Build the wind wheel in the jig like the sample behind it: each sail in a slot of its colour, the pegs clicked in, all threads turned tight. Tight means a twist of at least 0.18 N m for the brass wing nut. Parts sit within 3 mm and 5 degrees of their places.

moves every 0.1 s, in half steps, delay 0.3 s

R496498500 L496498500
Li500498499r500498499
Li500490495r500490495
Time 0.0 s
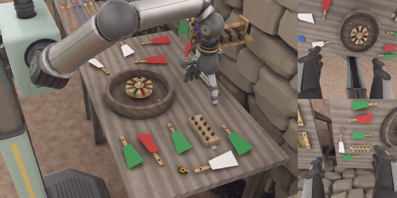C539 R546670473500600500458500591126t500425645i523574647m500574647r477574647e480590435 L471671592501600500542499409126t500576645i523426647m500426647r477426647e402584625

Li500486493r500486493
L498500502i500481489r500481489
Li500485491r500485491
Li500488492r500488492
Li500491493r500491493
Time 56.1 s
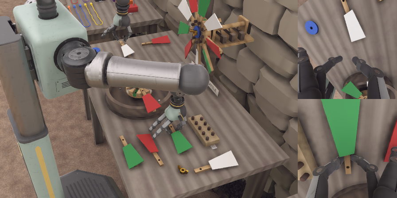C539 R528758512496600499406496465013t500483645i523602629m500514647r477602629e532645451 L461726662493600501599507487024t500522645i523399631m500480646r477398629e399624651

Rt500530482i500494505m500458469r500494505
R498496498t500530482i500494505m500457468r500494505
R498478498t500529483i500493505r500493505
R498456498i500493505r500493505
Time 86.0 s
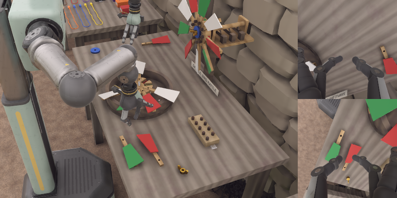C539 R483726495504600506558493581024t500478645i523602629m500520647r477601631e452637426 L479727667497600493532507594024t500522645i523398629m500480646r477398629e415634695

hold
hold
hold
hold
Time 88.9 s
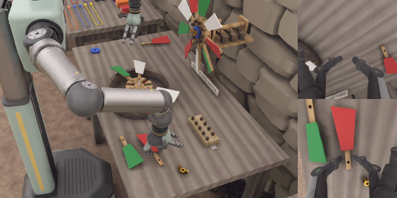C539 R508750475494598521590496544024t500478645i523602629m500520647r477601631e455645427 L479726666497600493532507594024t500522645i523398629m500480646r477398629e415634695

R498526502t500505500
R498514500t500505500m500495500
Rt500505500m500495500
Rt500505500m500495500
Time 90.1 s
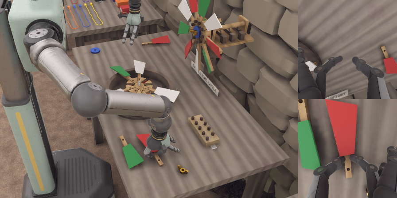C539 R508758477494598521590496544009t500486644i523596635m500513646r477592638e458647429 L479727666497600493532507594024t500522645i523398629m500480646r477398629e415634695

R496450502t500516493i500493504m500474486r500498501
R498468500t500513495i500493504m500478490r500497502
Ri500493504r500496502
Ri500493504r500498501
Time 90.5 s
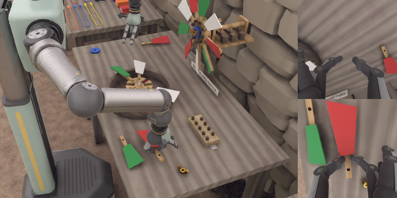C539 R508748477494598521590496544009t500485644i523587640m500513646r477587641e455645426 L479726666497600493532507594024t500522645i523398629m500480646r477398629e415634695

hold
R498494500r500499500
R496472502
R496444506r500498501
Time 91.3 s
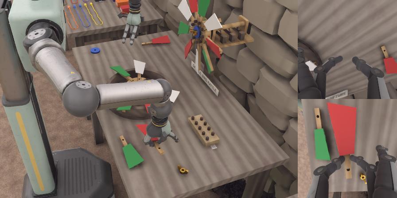C539 R507739478494598521589496544010t500485644i523579645m500513646r477583643e453644425 L479726666497600493532507594024t500522645i523398629m500480646r477398629e415634695

R456482611504470498500t500522489m500467481r500501499e545480533
R454494613504468498500t500525487m500463477r500499500
R454496613506468498500t500527485m500460473r500497501
R454498615506468500500m500461474
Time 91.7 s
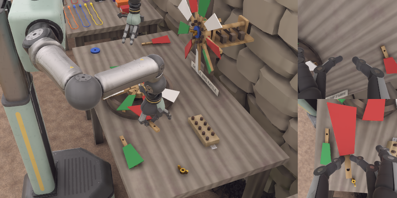C539 R500726496493597522581493559009t500485644i523578645m500513646r477580644e455639427 L479726666497600493532507594024t500522645i523398629m500480646r477398629e415634695

R454498613506470500500t500521490i500499501m500467481r500497501e567486569
R456496613506470498500t500518492m500471485e565482575
R456496613506470498500t500521490m500467481
R454498613506468500500t500520490m500468481
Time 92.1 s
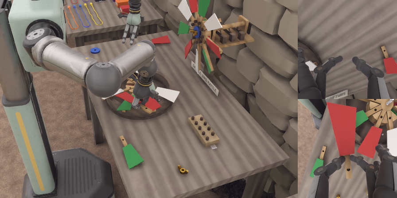C539 R489726524487597522562490578009t500486644i523577645m500513646r477578645e472635442 L479726666497600493532507594024t500522645i523398629m500480646r477398629e415634695

R454498613506468500500t500515494i500498501m500476488r500498501
R454496613506470500500t500513494i500499500m500478489r500499501e550494609
R454498613506470500500i500501500e544498611
R456506609506470500500t500515493i500502499m500475487r500501500e534504615
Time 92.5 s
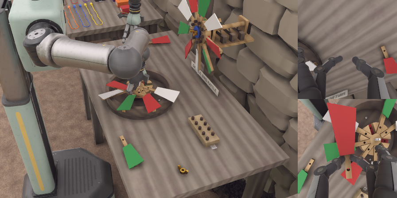C539 R481726545483596522544487589009t500486644i523576646m500513646r477577645e482633457 L479727666497600493532507594024t500522645i523398629m500480646r477398629e415634695

R458526597506472500500m500477488
R466544579506478500500t500516493m500476487
R479550546504488500500t500519491m500471484r500501499
R494544514t500522489m500467480
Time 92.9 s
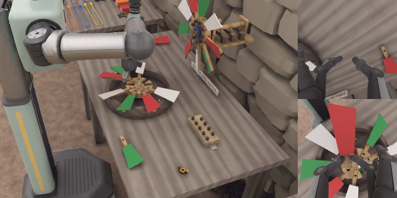C539 R470728572478595521520484597010t500485644i523577645m500513646r477577646e493634487 L479727666497600493532507594024t500522645i523398629m500480646r477398629e415634695

R498524498502498498500t500525487m500463477
R498508494t500520491i500499501m500470483r500499501
Rt500514494i500498501m500478489r500498501
R498498498i500499500r500499501
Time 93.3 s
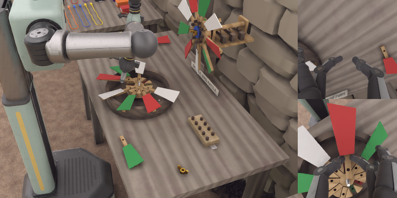C539 R467737579476595521515482597009t500485644i523577645m500513646r477577645e494640495 L479727666497600493532507594024t500522645i523398629m500480646r477398629e415634695

hold
Ri500501499r500501499
R500498496
R500498494
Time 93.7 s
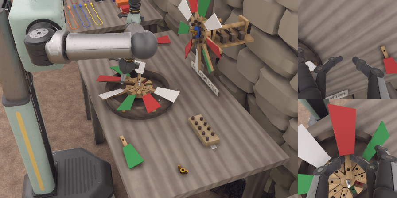C539 R467737579477595521514482597010t500485644i523576646m500513646r477577646e494641495 L479727666497600493532507594024t500522645i523398629m500480646r477398629e415634695

hold
hold
hold
R498506498502502506500
R498512496502502510500
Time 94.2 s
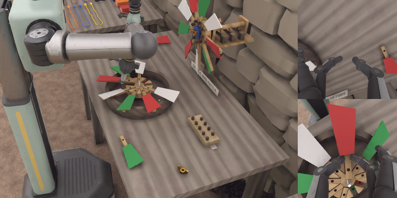C539 R468737578477595521514482597010t500485644i523577645m500513646r477577645e494641494 L479727666497600493532507594024t500522645i523398629m500480646r477398629e415634695

R500516494502500508500
R500516496502500504500t500510496i500501500m500483492
R500514498t500504499i500501500m500494498
R502510498t500499500i500499500m500500501
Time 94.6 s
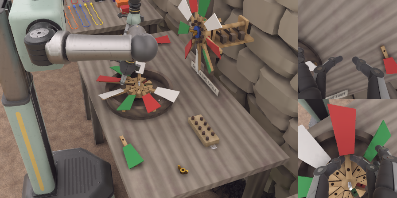C539 R468739578472594522516482597010t500485644i523577645m500513646r477577645e494644493 L479727666497600493532507594024t500522645i523398629m500480646r477398629e415634695

Ri500499500m500501500
hold
Rt500499500m500500499
Rt500497500i500504499m500503499r500503499
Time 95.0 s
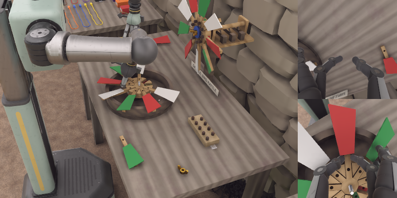C539 R468742578472593522516482597013t500484645i523576645m500515647r477577645e495645493 L479727666497600493532507594024t500522645i523398629m500480646r477398629e415634695

Rt500495499m500505499
R498500498t500496500i500502499
Ri500509495m500502500r500509495
Ri500514492r500514492
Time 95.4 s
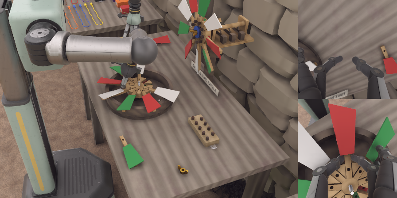C539 R468742578472593522516482597018t500481644i523580644m500518646r477579644e494645493 L479727666497600493532507594024t500522645i523398629m500480646r477398629e415634695

R498492498i500516490r500514492
R498466498i500513491r500512492e498474500
R502440490500504500500i500509493r500509493e496458484
R517448446496518496500i500506495r500507494e491460440
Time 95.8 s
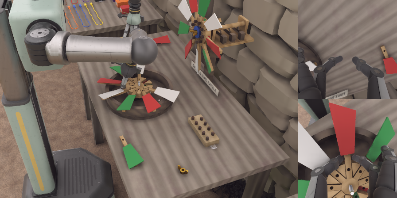C539 R468742578472593522516482597023t500479645i523592637m500520646r477592637e494645493 L479727666497600493532507594024t500522645i523398629m500480646r477398629e415634695

R532470399492532492500
R541488375490540490500
R543492373490542490500
R537494373488542492500e454488393
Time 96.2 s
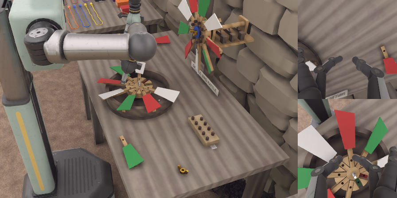C539 R472732567478595523528484595023t500479645i523601630m500520646r477601630e492637480 L479727666497600493532507594024t500522645i523398629m500480646r477398629e415634695

R527494373486542492500e448486401
R515492372486542492500e440494403
R503492368486542494500e432500407
R491494366484542494500e426504410
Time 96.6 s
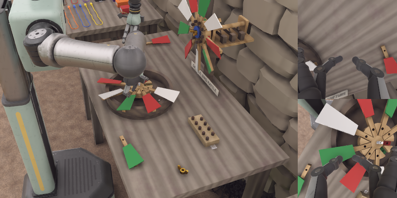C539 R481731539491598520556488582023t500479645i523602630m500520646r477602629e482635456 L479727666497600493532507594024t500522645i523398629m500480646r477398629e415634695

R483498370484540496500e422510418
R479510374484540498500
R478526382486538498500
R482560408488528498500
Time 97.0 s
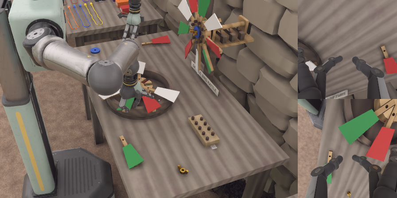C539 R480730514500599512576492564023t500479645i523602630m500520646r477602629e469635439 L479727666497600493532507594024t500522645i523398629m500480646r477398629e415634696

R487588440492518500500
R495582470494508500500
R498560490
R498530500
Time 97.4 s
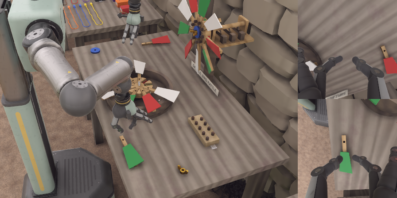C539 R476742490503600503590496543023t500479645i523602630m500520646r477602629e451645424 L479726666498600493532507594024t500522645i523398629m500480646r477398629e415634695

R496508502
hold
hold
hold
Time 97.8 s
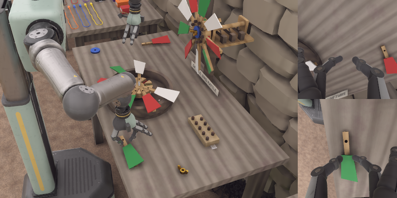C539 R476750489503600501590496543023t500479645i523602630m500520646r477602629e453647425 L479727666497600493532507594024t500522645i523398629m500480646r477398629e415634695

hold
Re506494504
R500498502
hold
hold
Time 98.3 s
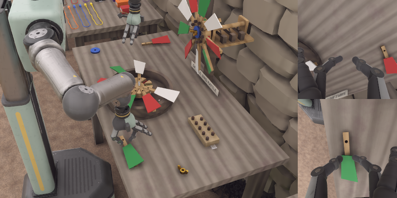C539 R476750489504600501590496543023t500479645i523602630m500520646r477602629e453647425 L479727666497600493532507594024t500522645i523398629m500480646r477398629e415634695

hold
R494518506500502500500
R492536512500504500500t500501500e520520510
R494536508t500504500m500496500
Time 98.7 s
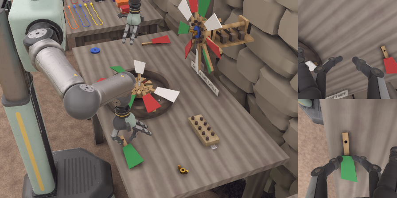C539 R476750489504600501590496543023t500479645i523602630m500520646r477602629e454646426 L479726666497600493532507594024t500522645i523398629m500480646r477398629e415634695

R496528502
R498514500t500504500m500496500
Rt500504500m500496500
Rt500503501m500496501
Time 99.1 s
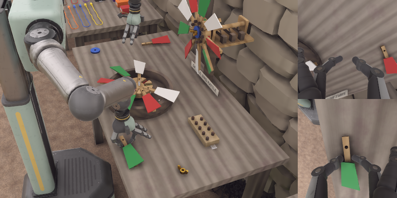C539 R476757491503600501591496541019t500481645i523602629m500518646r477602629e456649427 L479727666497600493532507594024t500522645i523398629m500480646r477398629e415634695

Rt500499500m500501500
Rt500510496i500498502m500483492r500498502
Rt500522489i500494505m500466480r500494505
R500502500t500530482m500458470
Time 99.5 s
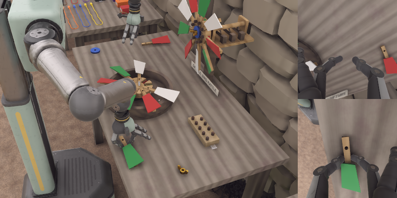C539 R475758491503600501591497541014t500484645i523602629m500515647r477602629e457650428 L479726666498600493532507594024t500522645i523398629m500480646r477398629e415634695

R500498500t500529483i500494505m500460472r500494505
R500478500t500529483i500494505m500459472r500494505
R498456500i500493505r500493505
R498446500t500528484i500493505r500494504
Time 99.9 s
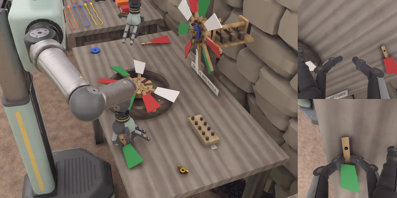C539 R475758491503600501591497541009t500486643i523596634m500512645r477597634e457650428 L479727666497600493532507594024t500522645i523398629m500480646r477398629e415634695

R498450500
R498470500i500495503r500495503
Ri500497502r500495503
hold
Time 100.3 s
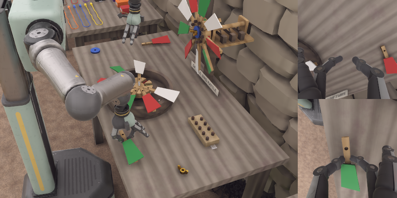C539 R476749491504600502591496541009t500486643i523590640m500512645r477590639e454648426 L479726666497600493532507594024t500522645i523398629m500480646r477398629e415634695

Ri500498501r500496502
Ri500500499
Ri500500499r500497501
Ri500498501r500497501
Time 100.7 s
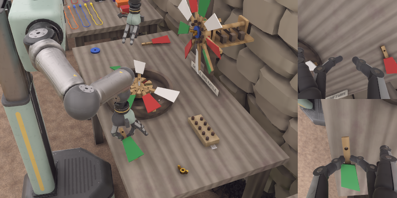C539 R476747491503600501591496541009t500486643i523586642m500512645r477585642e454647426 L479727666497600493532507594024t500522645i523398629m500480646r477398629e415634695

Ri500494503r500497501
Rr500497501
hold
Ri500497501
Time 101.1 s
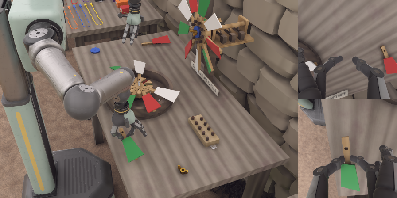C539 R475747491503600501591496541009t500486643i523584642m500512645r477580644e454647426 L479726666497600493532507594024t500522645i523398629m500480646r477398629e415634695

hold
R498484500
R500456506500498500500
R507434528500488500500
R519424560500474500500e559456543
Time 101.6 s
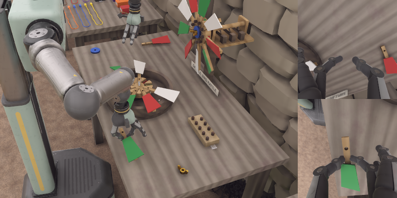C539 R475747491503600501591496541009t500486643i523578645m500512645r477578645e454647426 L479726666497600493532507594024t500522645i523398629m500480646r477398629e415634695

R530436593498460500500e594446576
R540462611498452498500e606440604
R542482621498448498500e600450614
R542488621500448498500e584468618
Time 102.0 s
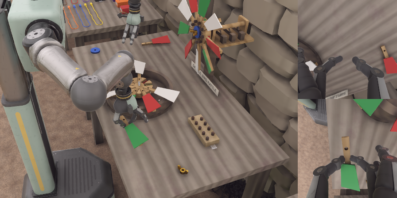C539 R480732503504600502582496557009t500486643i523578645m500512645r477578645e464638434 L479726666498600494532507594024t500522645i523398629m500480646r477398629e415634695

R542490623500446498500e572480619
R540490619500446498500e558486617
R542490621502446498500e546490617
R542492619502448498500e534490615
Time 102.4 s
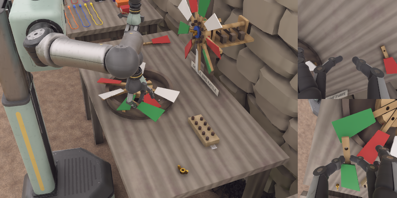C539 R489729529504600502554496584009t500486643i523578645m500512645r477578645e483630460 L479727666497600493532507594024t500522645i523398629m500480646r477398629e415634695

R542492621500448498500e526492617
R542490619500448498500e518496614
R538504613502450498500e510502610
R534526599502454496500
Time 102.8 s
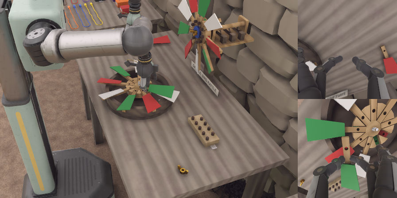C539 R498727553503600503521496598009t500486643i523578645m500512645r477578645e490628479 L479727666497600493532507594024t500522645i523398629m500480646r477398629e415634695

R527544573502466496500
R511548534502484498500
R502538506
R500518496
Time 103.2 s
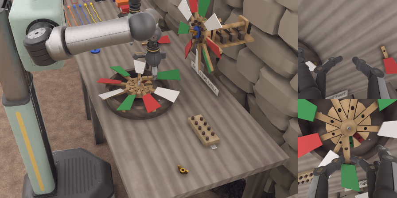C539 R506732579503600505482496598009t500486643i523578645m500512645r477578645e493630508 L479727666498600493532507594024t500522645i523398629m500480646r477398629e415634695

hold
R498498496
R496498498500498500500
R498498498
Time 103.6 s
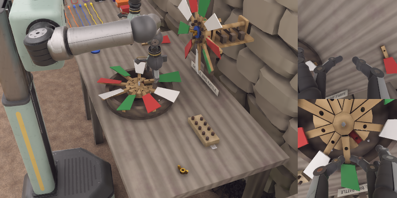C539 R507737580503600505481495598009t500486643i523578645m500512645r477578645e493634510 L479726666497600493532507594024t500522645i523398629m500480646r477398629e415634695

hold
hold
hold
hold
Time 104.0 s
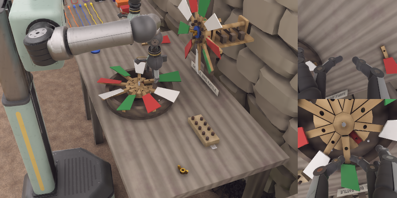C539 R507737580503600505480495598009t500486643i523578645m500512645r477578645e493634510 L479727666497600493532507594024t500522645i523398629m500480646r477398629e415634695

R498498496
hold
R498498496
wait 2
R500506498502502500500
R500514498
R498518498
R498516498t500522489m500467481
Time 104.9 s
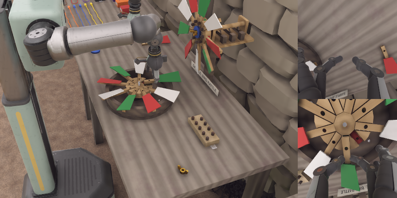C539 R507737579503600505480495598009t500486643i523578645m500512645r477578645e493634509 L479727666497600493532507594024t500522645i523398629m500480646r477398629e415634695

R496514498t500508497m500488495
R494512496t500499500m500499500
R496506496m500500499
Rt500499500
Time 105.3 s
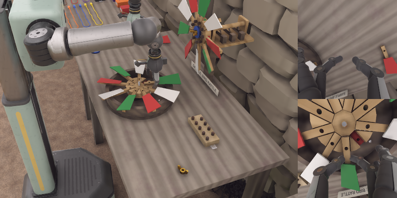C539 R507741579503600506481495598009t500486643i523578645m500513645r477578645e494637509 L479727666497600493532507594024t500522645i523398629m500480646r477398629e415634695

R498500498m500500499
Rt500498500m500501500
Rt500497500
Rm500501500
Rt500499500
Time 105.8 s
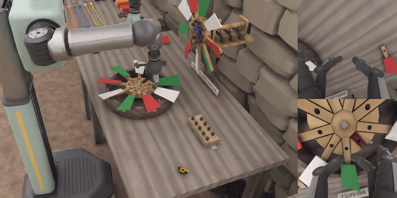C539 R507743579503600506481495598014t500484644i523578645m500515645r477578645e494637509 L479727666497600493532507594024t500522645i523398629m500480646r477398629e415634695

Ri500503499m500501500r500503499
R498494498t500499501i500513493m500502501r500512493 L500498500500498500500
R498472498t500498501i500517491m500503501r500514492 L510502518500490496500
R500450492500502500500t500498501i500516490r500514492e496466492 L519510542500480492500
R513436468500508500500i500511492r500511493 L531528569500468488500
R525434438500516500500i500507494r500510493 L540546591500458486500
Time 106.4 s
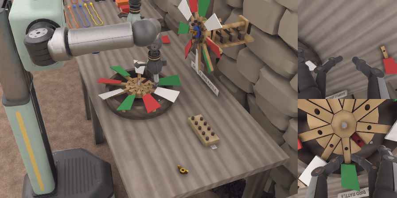C539 R507741579503600506481495598020t500480644i523589640m500518646r477587640e494636509 L480727668499600493529507595024t500522645i523398629m500480646r477398629e414634696

R538454411502524502500i500507494 L546554599500454484500
R546480393502528502500i500504496r500504496 L548556599504454484500
R550492385500530502500i500503497r500502498e490494414 L548556597506456484500
R548494387500532502500r500503497e487498426 L544552589506458484500
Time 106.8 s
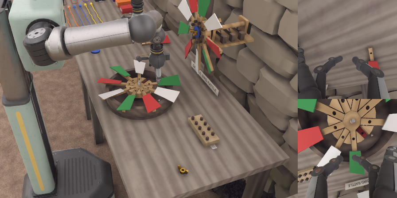C539 R511729571504600506489494599022t500480645i523599633m500519646r477600631e493629501 L487734684508599493506506600024t500522645i523398629m500480646r477398629e412638697

R546494389500532502500e483500426 L531544565504470488500
R546496389500530502500 L517534538504482492500
R548494387500530502500 L508518514
R548494387500530502500
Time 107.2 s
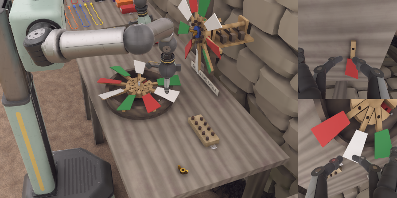C539 R522727547503600506513494599022t500480645i523602629m500519646r477600632e491628481 L498747704519598501474504597024t500522645i523398629m500480646r477398629e415645696

R548496387500530500500
R546496389502530500500e481504458 L498498498
R544496395502528500500e485502468
R540496407500526500500e490504480
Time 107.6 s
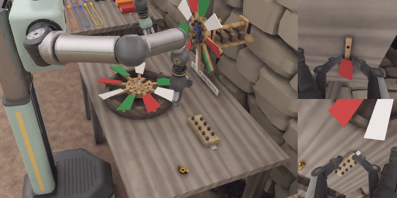C539 R533726522503600506535494593022t500480645i523602629m500519646r477600632e486629466 L499750708521598503470504595024t500522645i523398629m500480646r477398629e417648696

R529500427500520500500
R521502450500514500500
R511502474
hold
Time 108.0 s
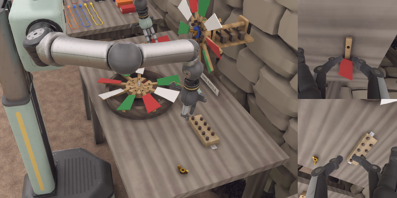C539 R543726499504600506555493583022t500480645i523602629m500519646r477600632e481630456 L499750708521598503470504595024t500522645i523398629m500480646r477398629e417648696

hold
hold
hold
hold
